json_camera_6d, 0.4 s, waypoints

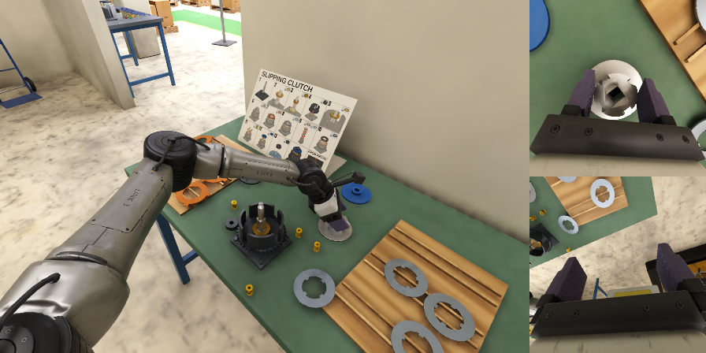R 320 62 198, 0 76 65, 51 56 -65, 94. L 211 114 729, 59 66 47, -12 65 -75, 56. Base. Camera 613, 0 -76 -65
{"right": {"position": [0.320, 0.062, 0.198], "rotation": [0.857, -0.337, 0.390, 0.515, 0.560, -0.649], "gripper": 0.094}, "left": {"position": [0.211, 0.114, 0.729], "rotation": [0.801, -0.383, -0.459, -0.121, 0.648, -0.752], "gripper": 0.056}, "base": [0.000, 0.000, 0.000]}

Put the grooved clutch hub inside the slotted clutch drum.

{"right": {"position": [0.320, 0.062, 0.198], "rotation": [0.857, -0.337, 0.390, 0.515, 0.560, -0.649], "gripper": 0.094}, "left": {"position": [0.179, 0.054, 0.668], "rotation": [0.804, -0.401, -0.439, -0.089, 0.650, -0.755], "gripper": 0.044}, "base": [0.000, 0.000, 0.000]}
